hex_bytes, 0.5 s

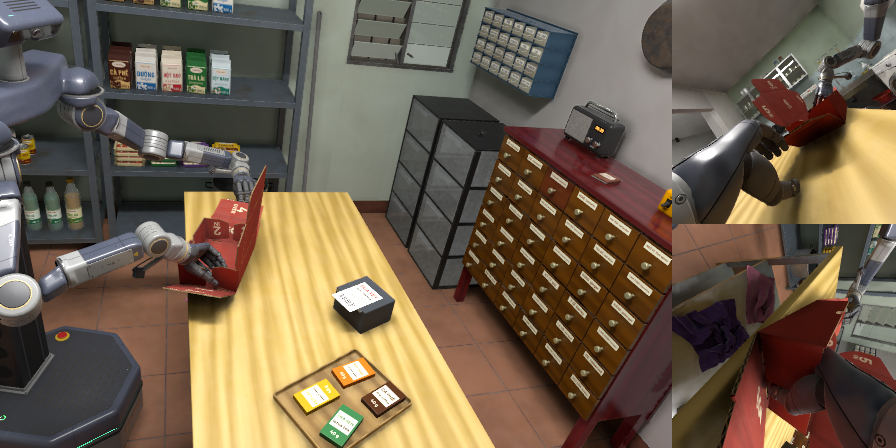R -199 879 1099, 76 65 -7, -11 24 97, 0, tips 22 40 124, 19 52 126, 5 47 123, -11 45 120, -27 49 110. L -192 872 1491, 22 67 -71, -20 74 64, 44, tips 15 -18 125, 21 -77 125, 4 -76 125, -13 -78 122, -28 -80 110. Base. Camera 1727, 8 51 86, 99 -15 0

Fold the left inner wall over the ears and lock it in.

800800800800800800FFF8008008008008008008008008008008008008008008008AC58D7A47A48027FF4F97FF7FB80F8097DD8027FF7DD8028008008008197FA806800800800
